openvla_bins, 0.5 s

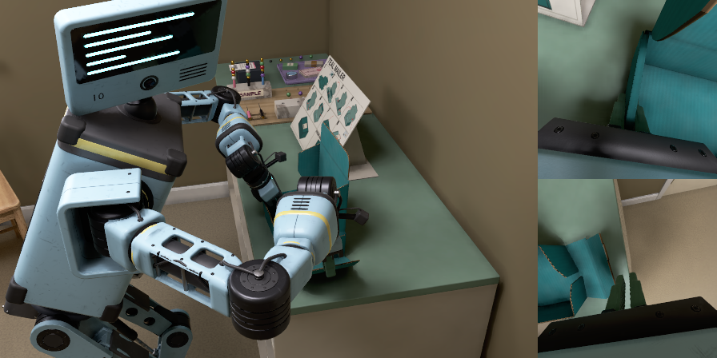R 134 199 1206, 18 82 54, 22 51 -83, 10. L 53 78 1559, 59 60 54, 24 50 -83, 9. Base. Camera 918, -5 -85 -53

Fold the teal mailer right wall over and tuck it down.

128 137 133 127 127 127 23 128 128 128 128 128 128 16 128 128 128
